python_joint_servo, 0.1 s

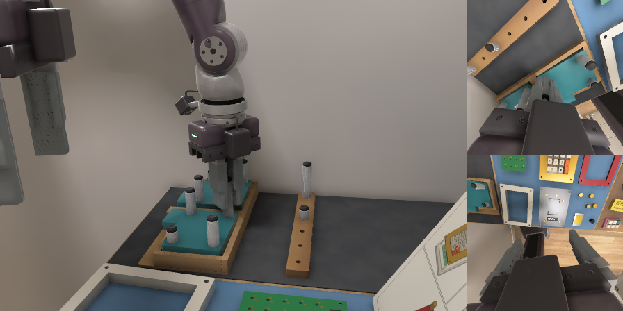R joints 6 0 35 125 0 20 -6, 307 -213 1087, 0 0 -100, 0 -100 0, 94. L joints -17 49 34 72 0 24 -43, 469 64 918, 0 0 -100, -87 -50 0, 15. Torso joints 863. Camera 456 -548 1203, 4 94 -34, 100 -5 -3
right.servo_j([0.099, 0.007, 0.614, 2.175, 0.000, 0.346, -0.100])
right.gripper.move(0.094)
left.servo_j([-0.297, 0.858, 0.598, 1.261, 0.000, 0.419, -0.754])
left.gripper.move(0.015)
torso.move(0.863)

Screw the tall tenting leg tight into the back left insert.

left.servo_j([-0.298, 0.855, 0.602, 1.266, -0.005, 0.407, -1.237])
left.gripper.move(0.000)
